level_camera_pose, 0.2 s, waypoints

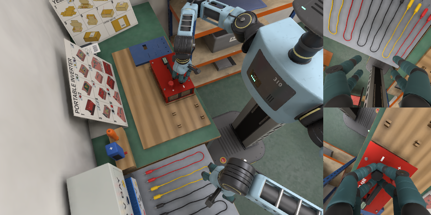R 50 779 536, 1 100 0, -63 0 -77, 0, tips 18 -7 130, 19 6 130, -19 6 130, -19 -7 130. L 150 713 50, 0 100 0, -72 0 69, 66, tips 18 41 131, 19 -41 131, -19 -41 131, -19 41 131. Base. Camera 896, -6 90 43, 100 6 0
R512695384501600500437500423000t500500500i500500500m500500500r500500500 L538678263500600500428500569066t500500500i500500500m500500500r500500500 B500500500

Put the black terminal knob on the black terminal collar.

R512696384t500505498i500492496m500492496r500507497 Lt500501500
